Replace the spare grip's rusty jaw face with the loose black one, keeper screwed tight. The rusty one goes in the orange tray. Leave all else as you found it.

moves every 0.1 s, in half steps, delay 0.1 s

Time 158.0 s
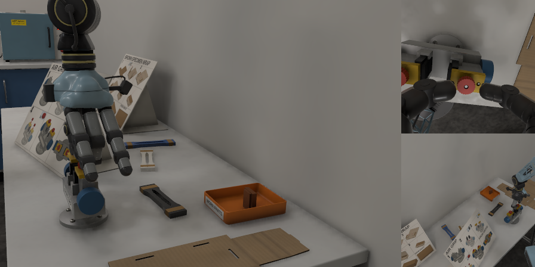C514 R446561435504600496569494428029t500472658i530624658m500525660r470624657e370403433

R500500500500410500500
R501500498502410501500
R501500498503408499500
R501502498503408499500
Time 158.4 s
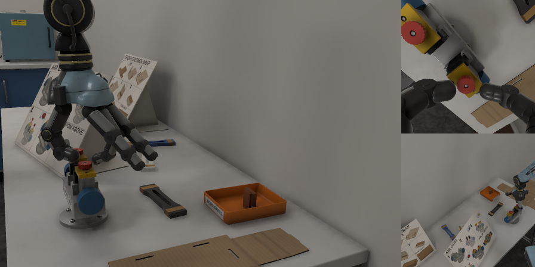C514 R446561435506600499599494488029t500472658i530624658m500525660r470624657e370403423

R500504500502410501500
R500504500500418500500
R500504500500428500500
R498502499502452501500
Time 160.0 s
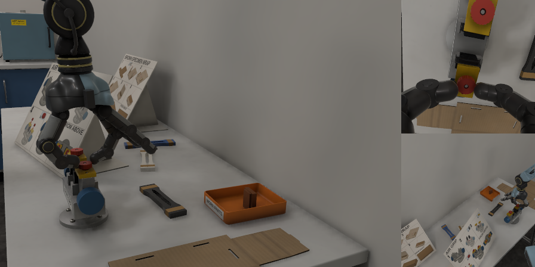C514 R446562435505600504583494556019t500475658i530623659m500517660r470624657e371405412

R498500499500522500500t500505499i500498501m500495498r500496503
R500500500500544500500i500501499r500497503
R500500500498568499500i500502498m500493498r500495504
R500502500498586499500t500505498m500493497r500494505
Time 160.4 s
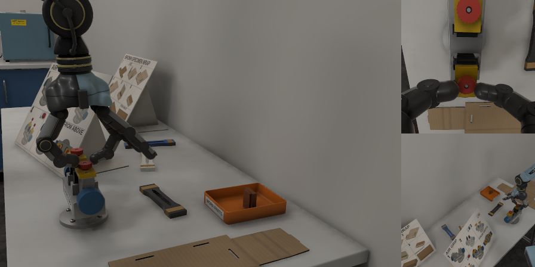C514 R446562435506600502596494528018t500476658i530616664m500518660r470619662e371404417

R500502500500592500500i500502498m500492496r500496503
R500502500500594500500t500506498i500503498m500491496r500497502
R502502501498594499500
R502502501498594499500t500507497i500503498m500490495r500496502
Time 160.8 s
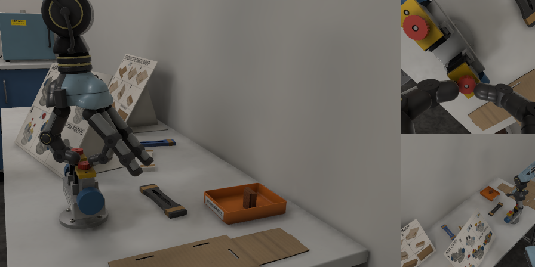C514 R446562435505600498592494460018t500476658i530615665m500518660r470614666e370403428

R502502501500594500500i500501499m500489495r500496503
R502502501500596500500e504504541
R502502501497596501500t500508496i500499501m500488493r500496502
R500502500497598501500t500509496i500497502m500486493r500497502
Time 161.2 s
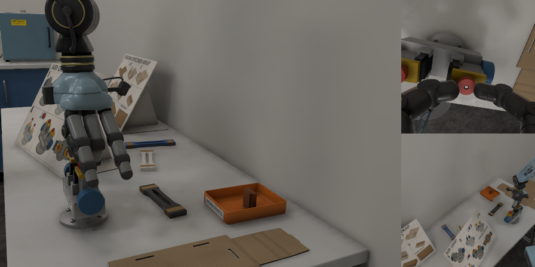C514 R446562435502600495543495410017t500476658i530616664m500517660r470609669e371404437

R502502501498598499500t500510496r500497502
R500502500498600499500m500485492r500497502
R500502500499602502500t500511495i500496503m500484491r500496502
R499502502499602502500i500495503m500483491
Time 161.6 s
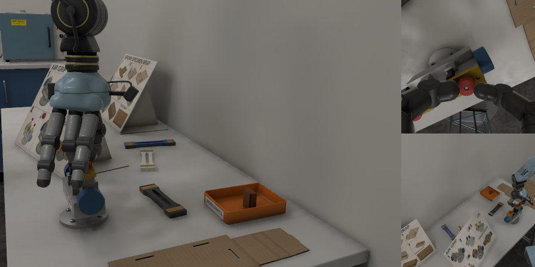C514 R446561435498600495471494404017t500477658i530612667m500518661r470605671e372406446

R499502502498602499500m500482490r500497501
R499502502498604499500
R499504502499606502500t500512494i500495503m500480488r500497502
R501504503499608502500e506514533
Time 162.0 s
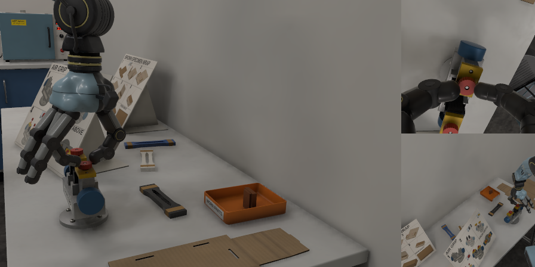C514 R445561435495600497413494451017t500477658i530607670m500518661r470602672e372408455

R501502503500608500500t500512493i500494503m500478487r500497502
R500502504500584500500
R501502503500542500500t500513493i500496502m500477486r500497501
Ri500495502r500496502
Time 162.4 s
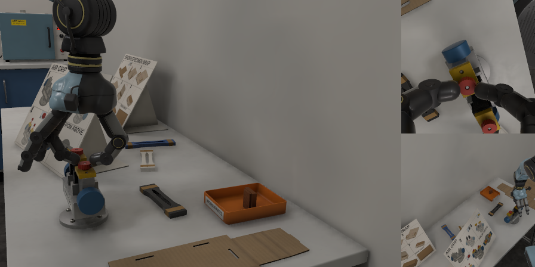C514 R445561435494600501400494507017t500478658i530601674m500518661r470599674e373410459

hold
Ri500496502m500476485r500497501
Rt500507497i500500501m500487494r500499500
Rt500499500i500502499m500499500r500502499
Rm500501500
